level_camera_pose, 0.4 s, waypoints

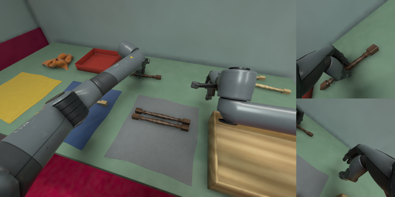R 241 373 403, 7 97 23, 30 -24 92, 37, tips 17 20 124, 26 74 125, 6 74 125, -15 74 121. L -43 476 664, 2 100 1, -25 1 -97, 16, tips 17 -28 124, 25 -60 125, 6 -61 125, -14 -59 121. Base. Head 3 46. Camera 493, 0 72 70, 100 0 0
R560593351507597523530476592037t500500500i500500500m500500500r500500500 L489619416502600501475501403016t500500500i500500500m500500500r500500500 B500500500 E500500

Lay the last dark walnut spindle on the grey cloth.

R597591361505599515534484593038i500499500 L489619416502600501475501403001t501487497i499509497m500502499r500501499
